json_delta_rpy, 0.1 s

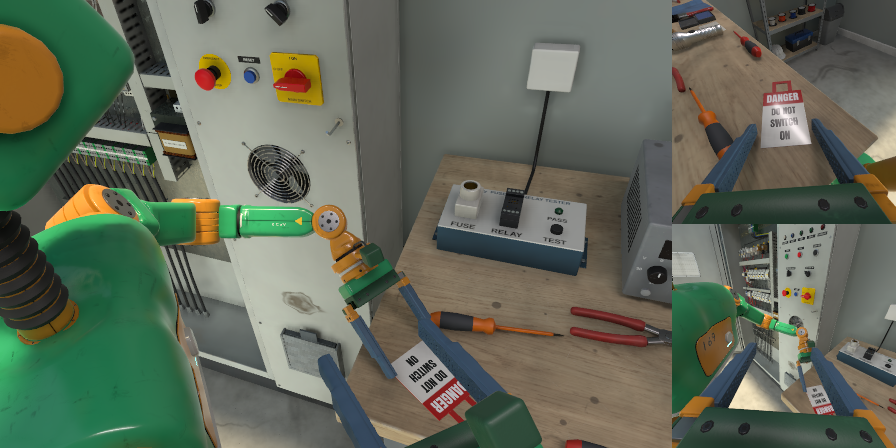R 283 -93 312, -2 98 -19, 100 1 -8, 80. L 404 75 22, 19 -76 -62, -97 -24 -1, 80. Camera 184 -319 660, 24 73 -64, 92 -39 -10

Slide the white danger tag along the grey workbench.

{"left": {"position": {"x": -0.1, "y": -0.1, "z": -3.4}}}
